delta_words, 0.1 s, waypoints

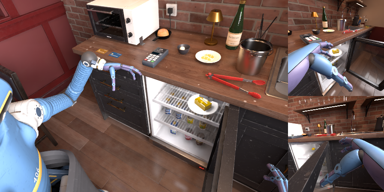R 297 671 231, -37 52 77, 71 -37 60, 116, tips 14 -27 139, 26 143 127, 5 150 134, -11 110 138. L -166 611 784, 45 68 -59, -86 13 -50, 116, tips 14 27 138, 25 -143 127, 5 -150 134, -11 -109 138. Camera 1533, -6 67 74, 100 9 0

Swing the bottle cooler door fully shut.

R left 78 down 13 away 36 cw 2t500500500i500500500m499500500r500500500 L down 1 tipaway 0t500501500i500500500m500500500r501499500
